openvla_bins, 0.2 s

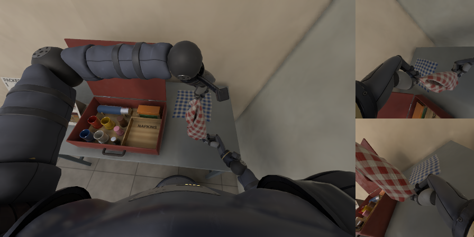R 138 114 675, -92 -13 36, 31 -81 50, 0, tips 14 44 125, 25 49 125, 5 50 126, -10 43 56, -22 42 51. L 82 -86 457, -9 44 89, -72 59 -36, 0, tips 14 -40 124, 25 -48 125, 6 -43 123, -10 -43 56, -22 -42 51. Base. Head -3 58. Camera 729, 0 -53 -85

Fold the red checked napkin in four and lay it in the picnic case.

128 128 128 128 128 128 0 128 128 128 128 128 128 128 128 128 128 128 128 128 128 128 128 128 128 128 128 128 1 128 128 128 128 128 128 128 128 128 128 128 128 128 128 128 128 128 128 128 128
